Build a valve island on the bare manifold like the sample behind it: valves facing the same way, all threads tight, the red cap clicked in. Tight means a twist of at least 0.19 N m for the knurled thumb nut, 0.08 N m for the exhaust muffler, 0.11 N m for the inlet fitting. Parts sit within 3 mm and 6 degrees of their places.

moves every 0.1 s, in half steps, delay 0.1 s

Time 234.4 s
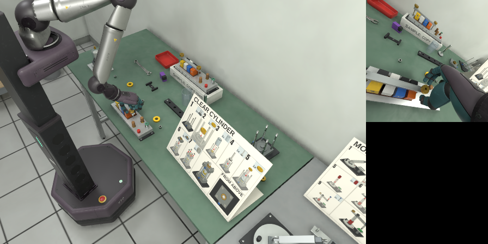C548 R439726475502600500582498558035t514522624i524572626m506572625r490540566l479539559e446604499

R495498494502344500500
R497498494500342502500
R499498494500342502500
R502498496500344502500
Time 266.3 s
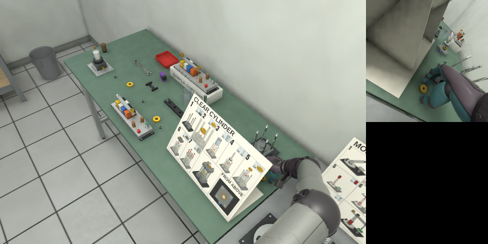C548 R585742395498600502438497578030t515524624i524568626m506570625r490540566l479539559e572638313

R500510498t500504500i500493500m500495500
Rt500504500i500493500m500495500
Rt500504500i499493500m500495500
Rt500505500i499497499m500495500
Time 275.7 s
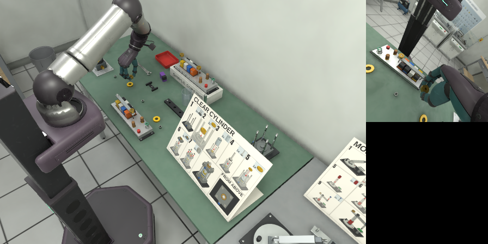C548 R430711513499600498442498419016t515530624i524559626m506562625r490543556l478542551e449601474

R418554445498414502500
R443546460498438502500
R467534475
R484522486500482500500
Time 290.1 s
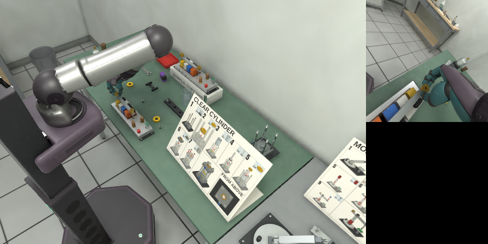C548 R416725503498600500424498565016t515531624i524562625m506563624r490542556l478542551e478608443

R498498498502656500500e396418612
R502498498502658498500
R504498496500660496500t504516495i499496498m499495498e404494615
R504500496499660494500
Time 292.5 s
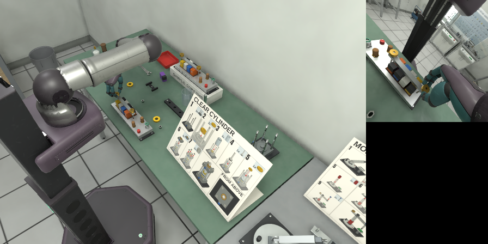C548 R417725504499600496441497419016t514531624i523562625m505563625r490543556l478542551e469633463

hold
hold
hold
hold
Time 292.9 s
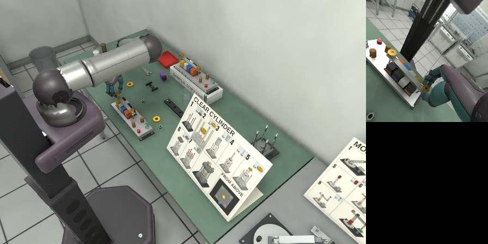C548 R417725504499600497440497420016t515532624i523562625m505563625r490543556l478542551e469633463

R500500500502500500500t503510497i500496499m501495498
Rt502509497
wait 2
R500498500500498500500t501506499i499497500m500497499
R500498500500494500500t500501500i500499500m500499500
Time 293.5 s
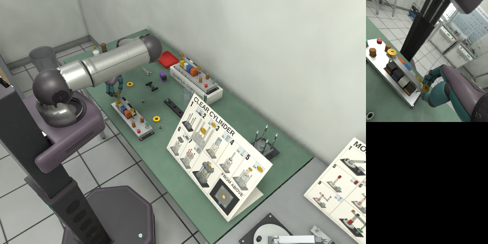C548 R417725504499600497441497420017t516531623i524563625m506564625r490543556l478542551e469633463

R500500500500478500500t500498500i500501500m500501500
R500500498502454500500t500496500i500503500m500503500
R500500498502416500500t500493500i500506500m500506500r500499501l500499501
R498500498500382500500i499507500m500506500r500497503
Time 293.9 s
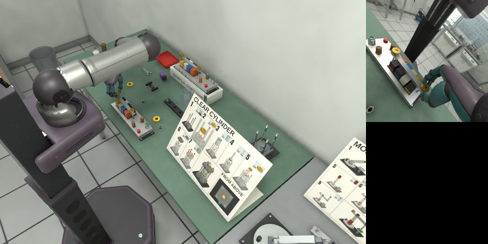C548 R417725504499600498458498409025t516527624i524567625m506568625r490542556l478541551e466633467

R496498498500358500500t500496501i499505500r500498506l501498505e425482571
R496498498498346498500i500502500m500501500l501499504
R496496496500342498500t500499500r500500503l501498504
R498496496500340498500r500500502l501499503
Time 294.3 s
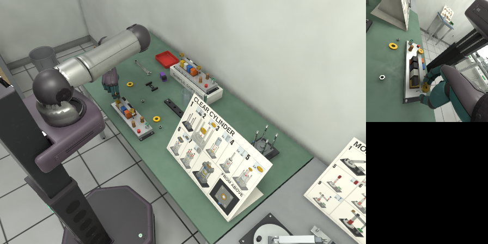C548 R416726504500600498523498403033t515523625i524572626m506572625r490540562l479539555e458630475

R498496496500338498500r500500502
R498498496498338498500r500500502l500500502e464444518
R497498494498338498500r500500502
R497498494500338498500r500500502e489440495
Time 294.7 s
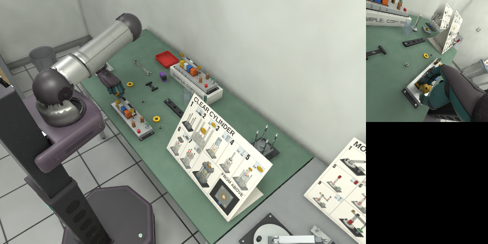C548 R416726504502600499593498464033t515523624i524572626m506571625r490540565l479538559e449621480

R499496494500338500500l500501501
R499496492500338500500
R499496492500340500500e529428457
R499498490500340500500e542430443
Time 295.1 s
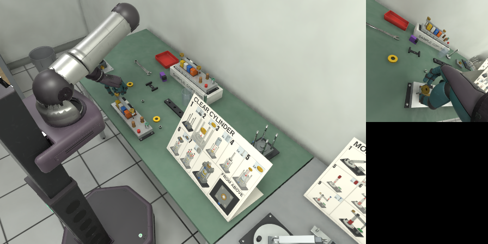C548 R416725505502600501593497538033t515523624i524572626m506571625r490540566l479539559e449612478

R497498490500340500500e553434430
R499498490500338500500e561438417
R499498490500338500500e570448406
R501498488500338500500e583468392
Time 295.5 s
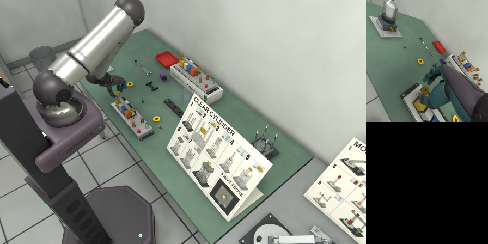C548 R416725505500600503522497597033t515523624i524572626m506571625r490540566l479539560e458600466

R505498487500340500500e594500383
R509500487500344500500e611544371
R513502489500346498500t499500500e615590373
R517502492500346498500e604628388
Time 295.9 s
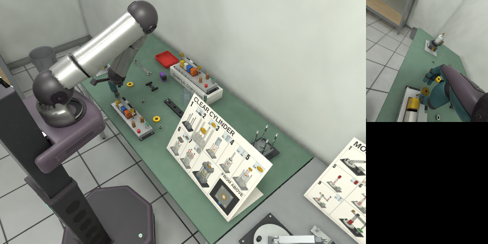C548 R414725504498600502441497581034t515523624i524572626m506571625r490540566l479539560e473602449

R520500496500346498500e573640432
R518498500500344500500e535632488
R512496501498342502500
R506496503498342502500
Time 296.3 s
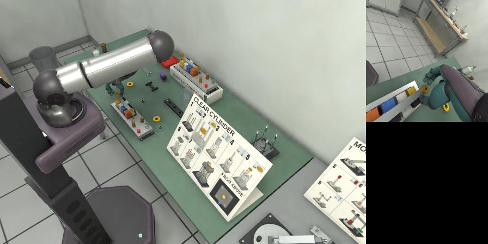C548 R416726504499600501401499511034t515523624i524572626m506571625r490540566l479539560e481622443

R502496502496340502500
R500496502496340502500
R498496502496340500500e409522627
R496496502496342500500
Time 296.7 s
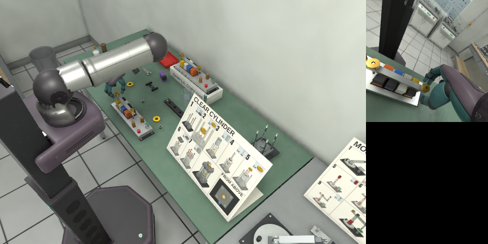C548 R417726504499600500420499440034t515523624i524572626m506571625r490540566l479539560e474627456

R496496500496360500500
R496496500496384500500
R498496498498422498500
hold
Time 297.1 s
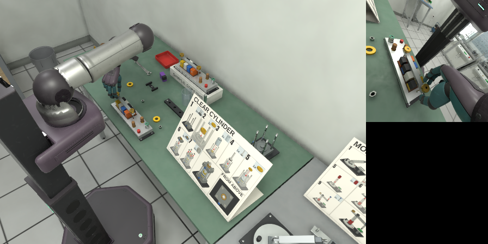C548 R416725504499600498480498402034t515523624i524572626m506571625r490540566l479539560e462628471

hold
hold
R500498498
hold
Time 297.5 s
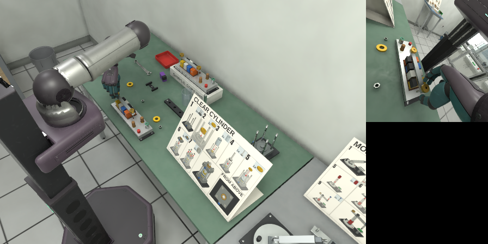C548 R416725504500600497493497400034t515523624i524572626m506571625r490540566l479539560e458627474

Rt500502500i500496500m500497500
R500498498500502500500t500506500i500493500m500494500
R500498498500504500500t501505499i499497499m500497499r500500499l500500499e506508495
Rt500506500i500494500m500495500r500500501l501500500
R500500496500504500500t500502500i500495500m500496500r500500501
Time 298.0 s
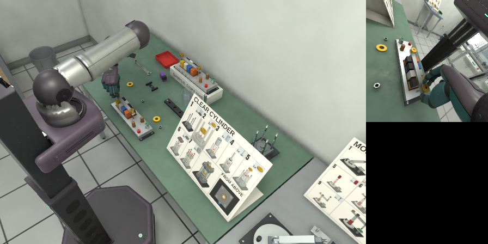C548 R416725504501600497492497400024t515528624i524566625m506567625r490540566l479539559e458627474

R500498496500504500500t500501501i500496500l500500501
R500500498500504500500t500503501i499501500m500501500
R500500498500518500500t500503499i499497499m500498499r500500499
R502500498500538500500t501509497i499493498m500495498r500500497l500500498
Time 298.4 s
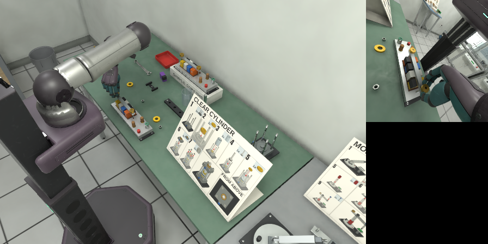C548 R416725504501600497490497401020t515529625i524564626m506565625r490540567l479539560e459628474

R502500498502574500500t501514495i499489497m499491497l501500497
R504498498502610500500t501515495r500500497e567508432
R504498496502638502500t502510497i499493498m500494498r500500497l501501497
R502498496500652502500t502511497m500493498r500500497
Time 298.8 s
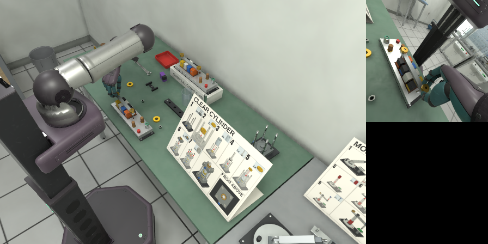C548 R417725504500600498452498413016t514531623i524562625m506564625r490540563l479539557e467628466

R502498496500658502500t502512497i498492498r500500497l500500498
R502498498500660502500t502515496m499492497r500500497l500500498e578476371
R502498498502660500500l500500498
R502498498502660502500r500501497l500501498
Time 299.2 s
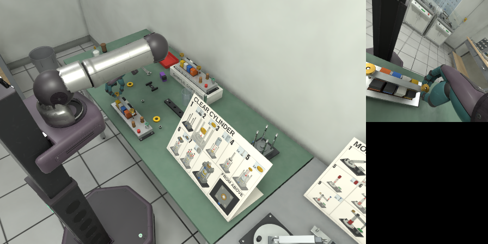C548 R417725504499600499403498477016t515531624i524562625m506563625r490540559l479540554e479625448

R500498496502658502500i499491497l500501498
R498498496502654502500
R498498496502650502500r500501499l500501499
R498498498502650502500e398372602
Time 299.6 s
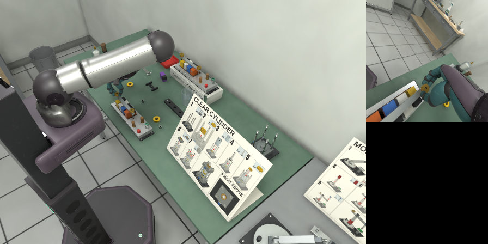C548 R416726503499600500412499548016t515531624i524561625m506563625r490541557l478541552e480614441

R498498498502652500500t503516495i498494498r499501499
R502498500502656498500e381446626
R504498498501658494500t505518494i499496499m500494498r499502499
R506498495499660494500
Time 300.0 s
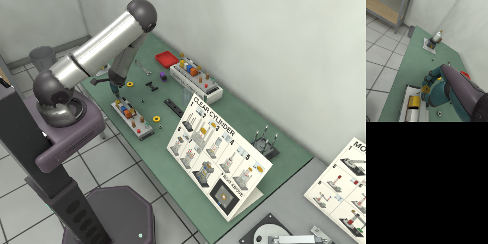C548 R415725504496600502485498599016t513529624i523559624m506562624r490542556l478542551e461597461

R504498496499660494500e410536600
R502500496497658494500
R500500496497658494500e440562573
R500500496496660496500
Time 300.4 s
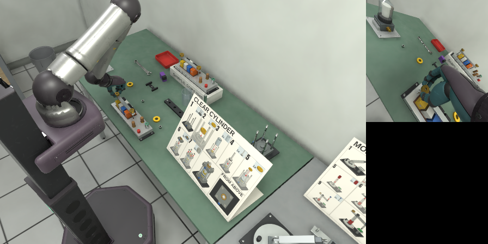C548 R416725504500600503564498577016t515529624i524559625m506561625r489543556l478542551e449603475

R498500496498660498500
R498500496498660498500e485568532
R496500496498660500500
R496500496498660500500
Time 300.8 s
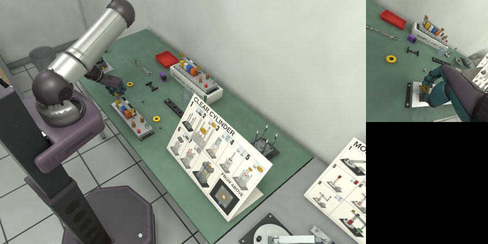C548 R416725504503600502600497503016t515529624i524559625m506561625r489543556l478542551e445613481

R496500498498660502500
R498500498498660502500
R498500500498660502500e546562479
R500500500500660502500
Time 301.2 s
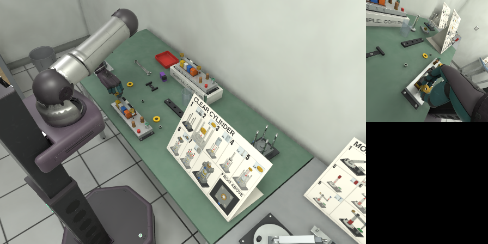C548 R416726504503600499575497434016t515530624i524560625m506562625r489543556l478542551e448620481

R500500500500662502500
R500500500500662502500
R500500500500650504500
R500498500502632504500
